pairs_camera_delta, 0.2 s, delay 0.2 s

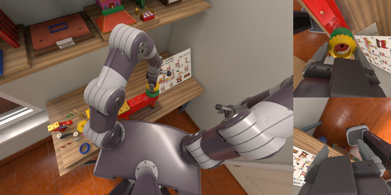R 440 136 661, 1 46 89, -20 87 -44, 94. L 44 -85 771, 1 45 89, 25 -87 43, 84. Base. Camera 973, 0 -46 -89

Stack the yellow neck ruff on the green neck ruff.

R: position x=+0 y=+0 z=+0 | L: position x=+0 y=+2 z=+4 grip=-4 | base forward=+0 left=+0 turn_left=+0.0
